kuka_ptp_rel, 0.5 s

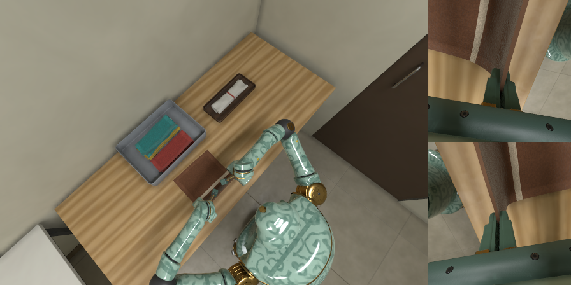R joints 130 28 -77 117 -113 121 -37, 463 -70 130, 7 5 -100, 100 -3 7, 3. L joints 144 42 -96 125 -100 105 -42, 466 140 109, 7 -3 -100, -100 0 -7, 3. Torso joints 90. Base. Camera 393 121 1180, 24 -22 -94, -72 -69 -2

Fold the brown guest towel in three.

R: PTP_REL {A1 -4.22, A2 -0.72, A3 -2.29, A4 -3.45, A5 2.43, A6 -0.47, A7 -2.76}
R: GRIP(0.0)
L: PTP_REL {A1 -4.24, A2 -2.09, A3 -2.73, A4 -5.01, A5 2.22, A6 0.95, A7 -4.26}
L: GRIP(1.9)
